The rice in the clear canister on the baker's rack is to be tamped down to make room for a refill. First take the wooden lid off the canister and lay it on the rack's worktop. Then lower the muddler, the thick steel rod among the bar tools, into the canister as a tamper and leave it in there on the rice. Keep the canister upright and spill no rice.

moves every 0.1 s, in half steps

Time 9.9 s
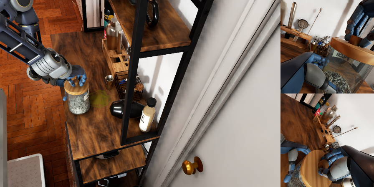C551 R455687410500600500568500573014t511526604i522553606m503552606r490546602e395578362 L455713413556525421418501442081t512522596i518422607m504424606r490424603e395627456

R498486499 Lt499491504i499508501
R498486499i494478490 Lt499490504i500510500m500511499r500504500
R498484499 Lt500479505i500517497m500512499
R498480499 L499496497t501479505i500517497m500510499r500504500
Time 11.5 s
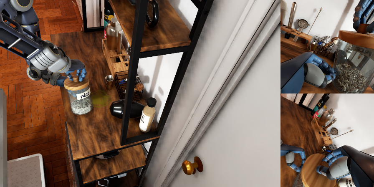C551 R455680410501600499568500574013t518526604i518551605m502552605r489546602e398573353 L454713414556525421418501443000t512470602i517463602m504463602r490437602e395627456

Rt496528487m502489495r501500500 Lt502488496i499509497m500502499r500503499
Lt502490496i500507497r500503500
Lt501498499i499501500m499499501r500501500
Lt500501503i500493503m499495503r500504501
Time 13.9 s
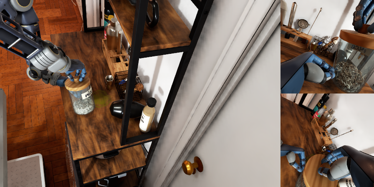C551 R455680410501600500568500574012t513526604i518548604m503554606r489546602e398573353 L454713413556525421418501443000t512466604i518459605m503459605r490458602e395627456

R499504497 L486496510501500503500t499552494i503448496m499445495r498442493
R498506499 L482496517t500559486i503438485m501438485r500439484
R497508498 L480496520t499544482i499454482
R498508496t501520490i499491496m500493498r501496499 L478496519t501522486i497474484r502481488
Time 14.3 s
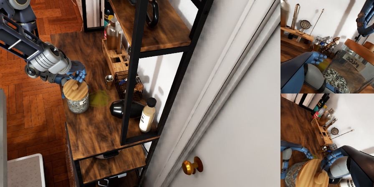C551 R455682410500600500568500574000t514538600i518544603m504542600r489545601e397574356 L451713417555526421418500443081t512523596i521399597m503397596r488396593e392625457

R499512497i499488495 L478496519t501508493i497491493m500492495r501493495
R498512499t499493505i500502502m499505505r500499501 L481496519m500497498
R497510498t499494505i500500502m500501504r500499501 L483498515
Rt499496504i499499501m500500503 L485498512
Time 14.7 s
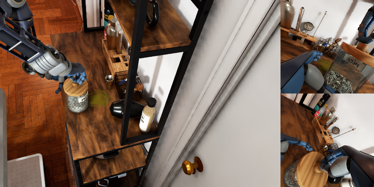C551 R455684410500600500568500574000t513536603i518546605m503544605r490543602e396576359 L447712421555526421418500443081t513531589i518390590m503389591r489389588e389624457

R499502497t499501501i500496500m500497500 L489498507
R499502497t500508497i500495498
R498498499t502520491i499489495m500494497
R498498499t504530484i498483492m501492496 L501498498
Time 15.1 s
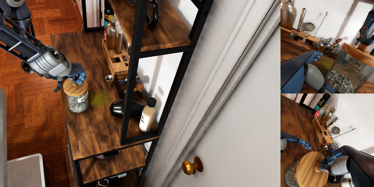C551 R455685410500600500568500574000t513537604i518544605m503542605r490542602e396576359 L446712422555526421418500443081t513531589i518390590m503389591r489389588e388624457

Rt504528484
Rm501493496
Rt504523486
L498498496
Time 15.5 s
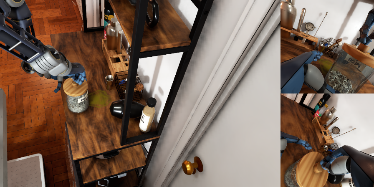C551 R455685410500600500568500574000t512542602i519543605m504541605r490542602e396576359 L446712422555526421418500443081t513531589i518390590m503389591r489389588e389624457

R497496498t503514492i498491495m500498498r499505501 L502500485
R497492498t501492500i500507500m499513501r500511501 L508502469
R497492498t500472502i501521501m499524502r500520501 L514502452
R495494497t499468502i502523501m499520501r500521500 L519502444
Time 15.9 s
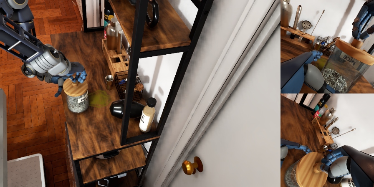C551 R455684410500600500568500574014t513529604i519555606m503556606r490556603e396575358 L449713415555526421418500443081t513531589i518390590m503389591r489389588e391626457

Rt499474501i500519500m499517500r500515499 L521502449
R495498497r500509499 L516502463
Rt500496500m500505500 L511500479
Ri499501500
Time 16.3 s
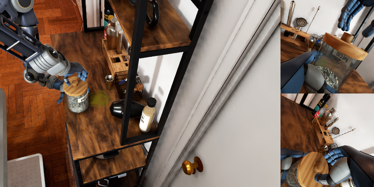C551 R454684410500600500568500574045t512510604i519568605m503568605r489568602e396575357 L452714408555526421418500443081t513531589i518390590m503389591r489389588e396628456

Rt501501501i499499500
Ri499499500
Lt500499501i500503503m500504503r500504503
Lt500496504i500505504m500505504r500505504
Li500505504m500505504r500505504
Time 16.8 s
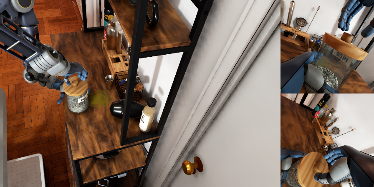C551 R454684410500600500568500574044t512511605i518568605m503568606r489568602e396575357 L452714408555526421418500443081t513530590i518392592m503392593r489391590e396628456

Lt500496503i500505504m500505504r500505504
Lt500497502i500505504m500505504r500505504
Li500505504m500505504r500505504
Lt500501499i500501500m500505504r500505504
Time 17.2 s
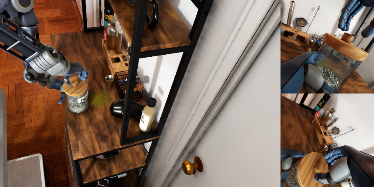C551 R454684410500600500568500574044t512511605i518568605m503568606r489568602e396575357 L452714409555526421418500443081t513526594i518397596m503398598r489397595e396628456

Lt500504497i500499499m500506503r500506504
Lm500506503r500506504
Lm500506503r500506503
Lt500495503i500503501m500502500r500502501
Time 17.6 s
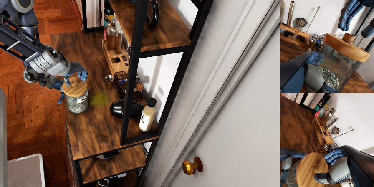C551 R454684410500600500568500574044t512511605i518568605m503568606r489568602e396575357 L452714409555526421418500443081t513529591i518397595m503404602r489404599e396628456

Lt500484509i500510505m500505501
Lt501472513i499517507m500509501
Lt502467512i499519507m500511502
Lt502472508i500515504
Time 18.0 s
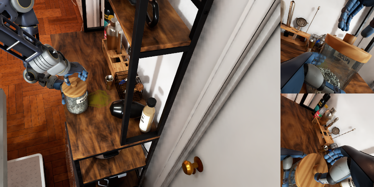C551 R454684410500600500568500574044t512511605i518568605m503568606r489568602e396575357 L452714409555526421418500443081t513510602i517407600m504407602r489404599e396628456

Lt502471505i500519505m500515503r500504502
Lt501472503i500521505m500517503r500505503
Lt500471502i499523505m500518503r500506503
Lt499468501i499524505m500519503r500506501
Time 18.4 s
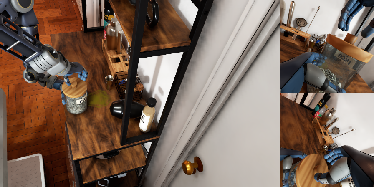C551 R454684410500600500568500574044t512511605i518568605m503568606r489568602e396575357 L452714409555526421418500443081t514511603i518410602m504410604r489409602e396628456

Lt499466501
Lr500507502
Rt500503500i500496500m500496500r500496500 Lt500463502i499520504m500515502r500507502
R498506496t500505500i500495500m500494500r500495500 L499498497500500500500
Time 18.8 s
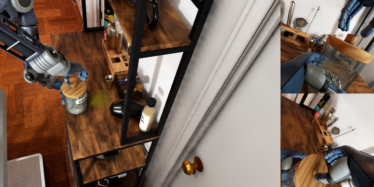C551 R454684410500600500568500574041t513512605i518566606m503566606r489567602e396575357 L452714409555526421418500443081t513512602i518411603m504411605r489412602e396628456

R496518491i500495500r500495500
R495524490500502500500t500504500i500495500m500494500r500495500
R495522490t500504500i500494500m500494500r500495500
R496514491t500504500i500494500m500494500r500495500
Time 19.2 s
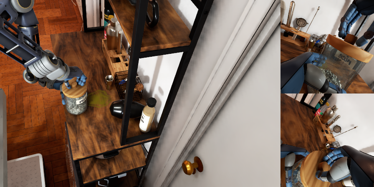C551 R453688408500600500568500573031t513517605i518560606m503560606r490561602e393578362 L452713408556526421418500443081t514511603i517410603m504410605r489412602e396628456

Rt500505500i500494500m500494500r500495500 Lt498465501m500516501
Rt500505500i500494500m500494500r500495500
R498500499t500505500i500494500m500494500r500495500
Rt500506500i500499500m500499500r500495500 Lt498466501i500523504m500517501r501508502
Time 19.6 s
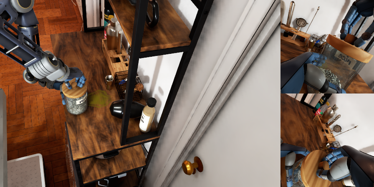C551 R453689408500600500568500573020t513521605i518554606m503553606r490554602e393578363 L452713408556526421418500443081t513510603i518409602m504410605r489411602e396628456

Rt500506499m500500499r500495500
Rt501511497i500493498m500495498r500492500
Rt502522492i499484495m501491497
Rt504532485i499477491m501487495 L498498499
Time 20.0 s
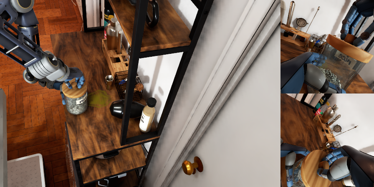C551 R453689408500600500568500573016t513524604i518553606m503552606r489547602e393578363 L452714408556526421418500443081t513510603i518409602m504410605r489411602e396628456

Rt504532485
Rt504533485i499478491m501487495r500499500 Lt498467501r501510502
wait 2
R498496499i500478490
R498494499 L498500499
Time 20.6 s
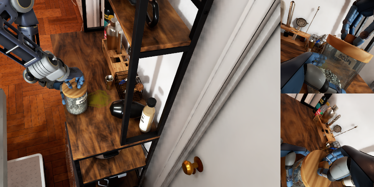C551 R453689408500600500568500573016t513524604i517553606m504552606r490545602e393578363 L452713409555526421418500443081t513510603i518409602m504410605r490411602e396628456

R498492499
R498490499 L499500497
R498488499i495481491m500486493 Lt497468501i499522504r500511503
R498486499 L498502499
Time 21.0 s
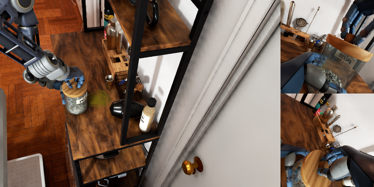C551 R453688408500600500568500573015t513525604i521551605m503553606r490545602e393578362 L452713408556526421418500443081t515510603i518409602m504410605r490411603e396628456

R499484497
R499482497 Lt494469501
R498486496t504530486i498481492
R497488498t503522491i498485494m502488494
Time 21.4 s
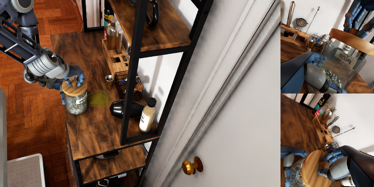C551 R453685408500600500568500573014t513525604i520551605m502553606r490545602e394576359 L452714409556526421418501443081t514510603i518409602m504410605r490411603e396629456

R497484498
R498478499t502522491 L501498498
R499478497m501489495 Lt494469501r501512502
R498482499
